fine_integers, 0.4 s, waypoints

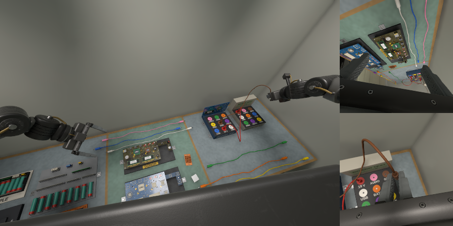R 571 -701 223, 58 -23 -78, 1 -96 29, 11. L 420 290 204, 0 -57 -82, 90 -35 24, 110. Base. Head -9 53. Camera 123 -11 766, 60 -9 -80, -15 -99 0
57077,-70058,22317,27237,1397,8686,1138,41979,28992,20420,21884,13886,-4375,11000,0,0,0,-1484,9214

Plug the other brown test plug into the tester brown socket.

60543,-68808,12490,28495,-2122,11530,0,42014,28964,20408,21884,13886,-4383,11000,9,0,-3,-1481,9215
